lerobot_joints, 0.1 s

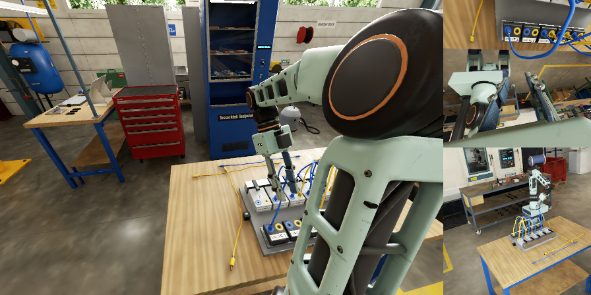R joints 46 12 40 104 -22 98 -21, 307 -139 294, -52 -19 -83, 33 -94 1, 44. Torso joints 364. Base. Head -12 33. Camera 7 117 670, 82 -17 -55, -20 -98 0
{"j1.pos": 46.1, "j2.pos": 12.4, "j3.pos": 39.9, "j4.pos": 104.0, "j5.pos": -21.7, "j6.pos": 97.6, "j7.pos": -21.0, "grip.pos": 32, "t1.pos": 364.0, "forward.pos": 0.0, "left.pos": 0.0, "turn_left.pos": 0.0, "pan.pos": -11.6, "tilt.pos": 33.5}

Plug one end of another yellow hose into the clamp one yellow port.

{"j1.pos": 39.6, "j2.pos": 15.7, "j3.pos": 41.0, "j4.pos": 106.6, "j5.pos": -18.5, "j6.pos": 97.4, "j7.pos": -9.8, "grip.pos": 32, "t1.pos": 364.0, "forward.pos": 0.0, "left.pos": -0.1, "turn_left.pos": 0.0, "pan.pos": -11.6, "tilt.pos": 33.5}
